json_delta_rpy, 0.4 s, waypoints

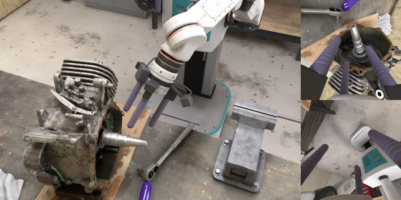R 431 -55 277, 0 0 -100, 0 -100 0, 116. L 865 70 180, 50 -31 -81, 86 9 49, 75. Camera 1301 300 754, -64 -28 -72, -39 92 -1

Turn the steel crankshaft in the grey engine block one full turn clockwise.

{"right": {"position": {"x": -0.1, "y": 0.6, "z": -0.2}}, "left": {"position": {"x": 21.8, "y": -21.1, "z": -16.8}, "rotation": {"roll": 1.1, "pitch": -6.8, "yaw": -6.1}}}
